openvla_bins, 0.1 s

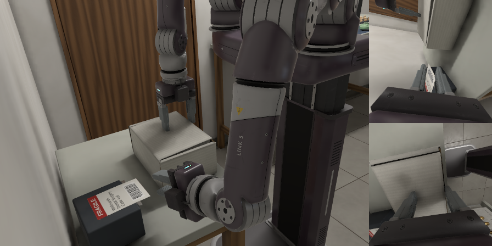R -17 -4 848, 8 89 46, 88 -28 39, 70. L -45 125 631, -59 1 81, 26 95 18, 25. Base. Camera 1346, -8 -88 -46

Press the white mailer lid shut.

128 129 128 128 129 128 191 130 132 127 136 116 129 75 128 128 128
